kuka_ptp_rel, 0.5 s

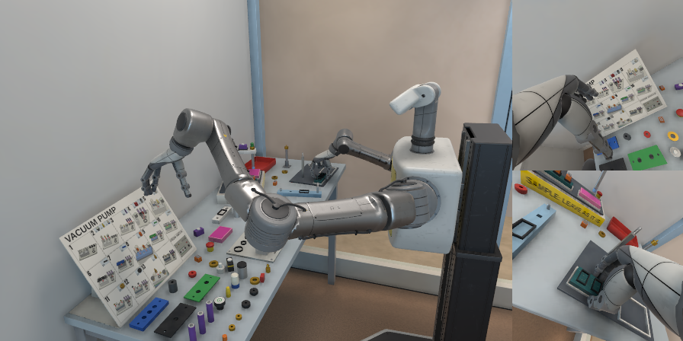R joints -13 57 24 118 53 -76 17, 459 -617 808, 1 -2 -100, 99 -16 1, 39, tips 14 23 134, 26 78 135, 7 79 135, -11 47 60. L joints 80 61 -45 93 69 -90 45, 743 300 1112, 0 0 -100, -100 0 0, 104, tips 9 10 133, 25 -112 135, 6 -113 135, -11 -113 131. Torso joints 596. Base. Camera 145 1240 1583, 31 -88 -36, -95 -31 -5

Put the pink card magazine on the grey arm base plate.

R: PTP_REL {A1 0.20, A2 0.80, A3 0.72, A4 0.56, A5 0.85, A6 -0.95, A7 0.59}
R: GRIP(46.7)
R: SET_thumb({thumb_x -0.9, thumb_y -0.7, thumb_z -0.1})
R: SET_index({index_x -0.1, index_y 1.3, index_z 0.0})
R: SET_middle({middle_x 0.1, middle_y 0.2, middle_z -0.4})
R: SET_ring({ring_x 0.1, ring_y -3.0, ring_z 8.5})
